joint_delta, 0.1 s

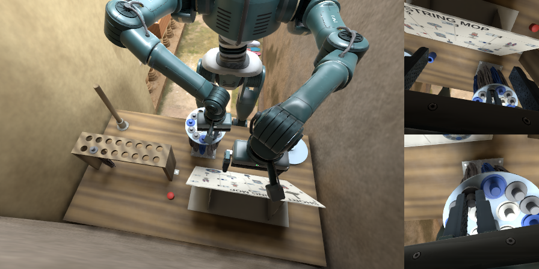R joints 102 17 -119 96 -79 64 -115, 439 -48 228, -2 0 -100, 14 -99 0, 12. L joints 98 2 -93 39 -84 95 -142, 608 58 373, 0 1 -100, 1 -100 -1, 110. Torso joints 508. Base. Camera 778 -46 841, -48 -6 -87, -15 99 2

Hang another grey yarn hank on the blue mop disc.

R495499496497495497501488 B500500500
